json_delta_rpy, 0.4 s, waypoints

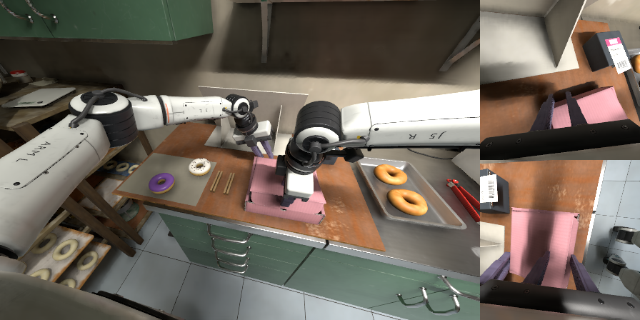R 452 -28 106, 26 1 -97, -96 -6 -26, 51. L 650 53 59, 27 -39 -88, -5 -92 39, 30. Base. Head 16 42. Camera 150 23 481, 72 20 -67, 27 -96 0

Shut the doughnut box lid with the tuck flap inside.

{"right": {"position": {"x": 6.2, "y": 0.2, "z": 7.5}, "rotation": {"roll": -0.1, "pitch": 0.5, "yaw": 0.5}, "grip": 0.39}, "left": {"position": {"x": -1.9, "y": -1.2, "z": -1.1}, "rotation": {"roll": 0.0, "pitch": 0.4, "yaw": -0.3}, "grip": 0.24}, "base": {"forward": -0.2, "left": 0.0, "turn_left": 0.0}, "head": {"pan": -0.1, "tilt": 0.0}}
